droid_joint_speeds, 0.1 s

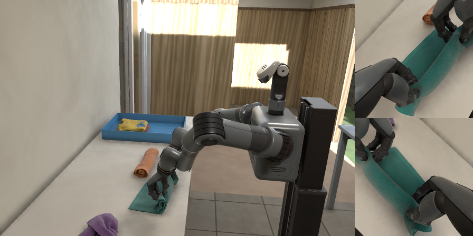R joints 46 60 -62 124 49 -73 64, 498 -99 860, -27 2 -96, 95 20 -26, 7, tips 18 35 124, 25 58 125, 6 59 125, -13 53 121. L joints 105 56 -125 121 63 -33 80, 508 71 861, -27 2 -96, -90 34 26, 4, tips 18 -40 122, 25 -61 125, 6 -61 124, -13 -54 121. Torso joints 627. Base. Camera 332 1263 1605, 9 -95 -30, -99 -11 3

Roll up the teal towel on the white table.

[0.27, -0.25, 0.08, -0.57, 0.75, -0.19, -0.39, 1.00, 0.005, 0.030, -0.020, -0.005, -0.023, -0.010, 0.000, -0.012, -0.005, 0.000, 0.000, 0.000, 0.01, -0.34, 0.22, -0.64, 1.71, -0.18, -1.35, 1.00, 0.000, 0.000, 0.000, 0.000, 0.000, 0.000, 0.000, 0.000, 0.000, 0.000, 0.000, 0.000, 0.000, 0.000, 0.000, 0.00]
